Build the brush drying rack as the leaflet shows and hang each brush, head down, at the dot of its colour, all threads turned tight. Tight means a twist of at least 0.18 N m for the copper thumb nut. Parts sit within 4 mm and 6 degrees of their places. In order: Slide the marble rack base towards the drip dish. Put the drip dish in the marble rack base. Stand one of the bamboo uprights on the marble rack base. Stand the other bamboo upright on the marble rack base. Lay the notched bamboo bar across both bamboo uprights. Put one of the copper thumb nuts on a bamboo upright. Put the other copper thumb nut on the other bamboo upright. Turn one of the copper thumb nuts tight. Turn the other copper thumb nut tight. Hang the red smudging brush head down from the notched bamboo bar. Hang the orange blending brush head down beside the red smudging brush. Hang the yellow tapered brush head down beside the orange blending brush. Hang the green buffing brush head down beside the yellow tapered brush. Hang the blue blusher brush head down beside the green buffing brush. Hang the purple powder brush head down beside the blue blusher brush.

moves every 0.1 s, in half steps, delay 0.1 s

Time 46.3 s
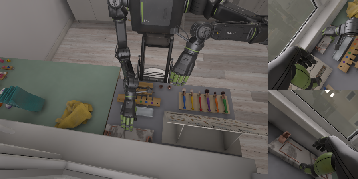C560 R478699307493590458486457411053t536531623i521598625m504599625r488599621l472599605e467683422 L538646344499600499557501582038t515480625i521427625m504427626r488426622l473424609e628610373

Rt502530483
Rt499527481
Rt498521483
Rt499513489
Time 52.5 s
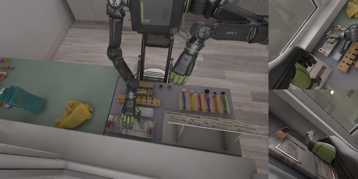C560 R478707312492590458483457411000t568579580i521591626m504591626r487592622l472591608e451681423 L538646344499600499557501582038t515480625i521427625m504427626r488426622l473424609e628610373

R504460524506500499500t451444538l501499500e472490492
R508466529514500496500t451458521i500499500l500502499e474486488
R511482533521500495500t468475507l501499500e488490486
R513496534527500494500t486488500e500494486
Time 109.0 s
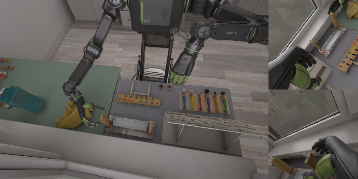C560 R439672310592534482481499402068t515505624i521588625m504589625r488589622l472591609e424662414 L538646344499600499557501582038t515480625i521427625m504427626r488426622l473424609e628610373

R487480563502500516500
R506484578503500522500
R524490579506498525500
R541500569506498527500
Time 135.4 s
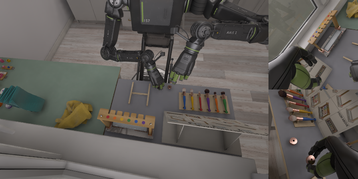C560 R518704367499600500553500415020t515528624i524563625m507563625r490541558l479541552e439676421 L538646345499600499557501582038t515479624i524427626m506427626r490460566l478461559e628610373

R420446455500488500500m499495498r499501499l500501499 L500514512500492500500
R420446455500490500500l500501499 L501532520500482500500
R420446455500490500500i498493498r499501499 L504548524500474500500
R418446456500488500500t501513496r500501499 L504560528500468500500
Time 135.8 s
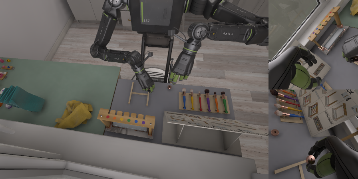C560 R503694358499600500559500419019t516528624i524563625m506562625r490542557l478542551e429668418 L539652348499600499549501587038t515479624i524427626m506427626r490460566l478461559e628612372

R418444456500488500500m500495498 L505566530500464500500
R420444455500490500500i499492498 L503568530500462500500
R420444455500490500500 L502568528500462498500
R420446455500488500500r500501500 L504568528500464498500e461544482
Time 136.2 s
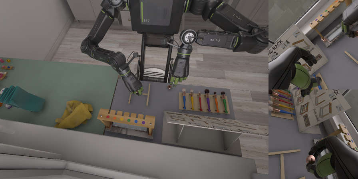C560 R483680347499600500567501426019t516529624i524563625m506562625r490542556l478542551e416655415 L540668354499600499520501598038t515479624i524427626m506427626r490460566l478461559e622623369

R420446455500488500500 L504568528500464500500e462548488
R420446455500490500500 L505568530500462500500e460558492
R420444455500490500500 L505568530500462500500e459560496
R421446457500488500500 L504568528500464500500e462558502
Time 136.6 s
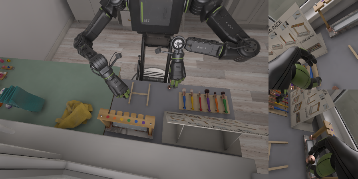C560 R468670338499600500573500431019t516529624i524563625m506562625r490543556l478542551e412647413 L540682359499600499496501600038t515479624i524427626m506427626r490460566l478461559e615632367

R423446457500488500500 L504566528500464500500e463560508
R426448455498490502500 L507562529500462500500e465560511
R432452452498490502500 L507558529500462500500e465548509
R445468448500492502500 L507552529500464500500e458518492
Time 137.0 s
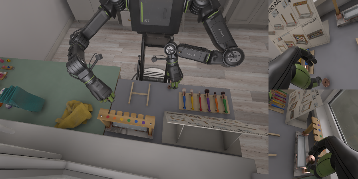C560 R451659328499600499578500438019t516529624i524563625m506562625r490543556l478542551e410639408 L541697365499600499468500595038t515479624i524427626m506427626r490460566l478461559e608645368

R461482441 L506548527500466500500e452492477
R475496439 L505536521500474500500e460490480
R482502438498500502500 L504522514500482500500e474496490
R490504449 L503512510500490500500e487502496
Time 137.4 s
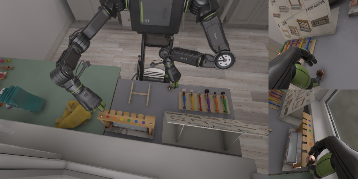C560 R443656313500600500580500440019t516529624i524563625m506562625r490543556l478542551e418630396 L542707370499600499447501585038t515479624i524427626m506427626r490460566l478461559e598646365

R495500466
R498500484
hold
hold
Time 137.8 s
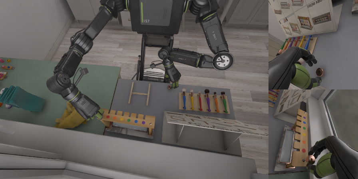C560 R442656308499600499580500440019t516529624i524563625m506562625r490543556l478542551e422628392 L542707371499600499446501584038t515479624i524427626m506427626r490460566l478461559e597647365

R500498502
hold
L502500502
L502506502500498500500
Rt500513497 L502512502502498498500
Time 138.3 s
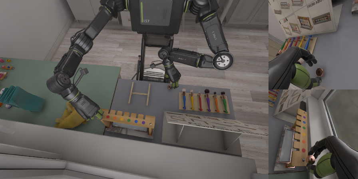C560 R442656308499600499580500440019t516529624i524563625m506562625r490543556l478542551e422628392 L542708371499600499445501584038t515479624i524427626m506427626r490460566l478461559e597647365

L503520504
L503526504
L503526504
L502520502
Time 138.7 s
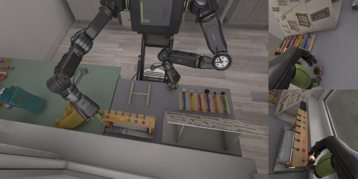C560 R442656308499600499580500440019t515529624i524563625m506562625r490543556l478542551e422628392 L543713371500600500445501583038t515479624i524427626m506427626r490460566l478461559e597649366

L502514502
L502508502
hold
hold
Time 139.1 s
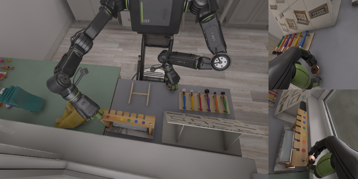C560 R442656308499600499580500440019t515529624i524563625m506562625r490543556l478542551e422628392 L543716371500600500445500583038t515479624i524427626m506427626r490460566l478461559e597650367

L500498502t500498500i500504500m500503500
Lt500495500i500507500m500506500
hold
Lt500495500i500507500m500506500
Lt500496500i500507500m500506500
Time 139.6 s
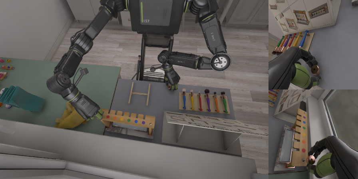C560 R442656308499600499580500440019t515529624i524563625m506562625r490543556l478542551e422628392 L543716371500600500445500583028t515476624i524433626m506432626r490460566l478461559e597650367

Lt500496500i500507500m500506500
Lt499500500i500502499m500506500
Lm500506500
Lt501493498i499505498m500502498
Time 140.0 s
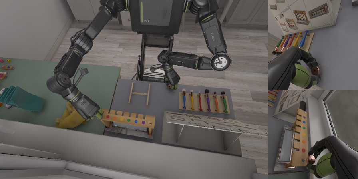C560 R442656308499600499580500440019t515529624i524563625m506562625r490543556l478542551e422628392 L543715371500600500445500583022t515475625i524438626m506438626r490460566l478461559e597650367

Lt502487497i499508499m500502498r500500497l501500498
Lt502486497i499508499m500503498
L500492502m500504498r500500497l501500497
L500486500i498508497r500500497
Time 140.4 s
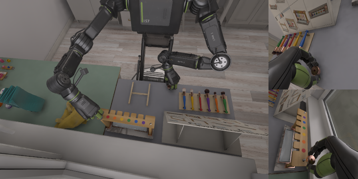C560 R442656308499600499580500440019t515529624i524563625m506562625r490543556l478542551e422628392 L543715371500600500445500583020t515473624i525439626m506438625r490460563l479461557e597650367

Rt502513496i498491497 L497474492r500500497l501500498e497482490
L491460483r500500497l500500498e494474485
L481448467500498500500t502487497r500500497l500500498e489470481
L470442452l500500498e485466478
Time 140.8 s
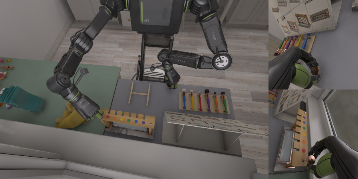C560 R442656308499600499580500440019t515528624i523563625m506562625r490543556l478542551e422627392 L542710369500600499445501583020t515473624i524439626m506439625r490460560l479461555e597647365

L465436441r500499498l500499498e475444467
L462436437498498500500i499509497m500504498l500499498e465418459
L462436437t502486496r499499498e461398459
L464438437500498500500r499499499l500499499e461398470
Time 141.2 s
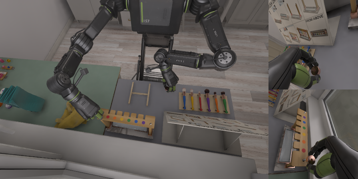C560 R442657308499600499580500440019t515528624i523563625m506562624r490543556l478542551e422628392 L534697357500600499444501583019t515473624i524439626m506439625r491459558l479460553e591635358

L462436435500498500500t502485496i498509497l500499499e464412479
L462436437500498500500m500505498r500498499e470434488
Re504498497 L464436437500498500500t503485496l500499499e471436492
L464436437498498500500i498510497e469442497
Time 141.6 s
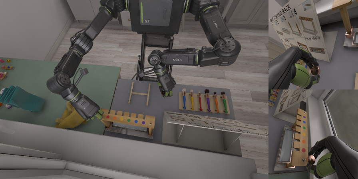C560 R442657308499600499580500440019t515528624i523563625m506562624r490543556l478542551e422628392 L526684342500600500442501582019t514473624i525439626m506438625r490458557l478459551e584616353

L464436435498498500500e467456499
L462438437m499506498
L462438437500498500500
L464436437498496500500
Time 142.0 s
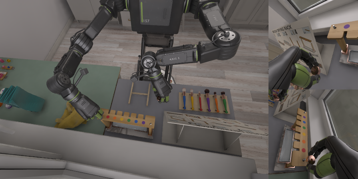C560 R442657308499600499580500440019t515528624i523563625m506562624r490543556l478542551e422628392 L517668326500600500441501581019t514473624i525439626m506439625r490457556l478458551e575604353

L466442436
L470452436
L476468437e462488506
L480484436498498502500e458494506
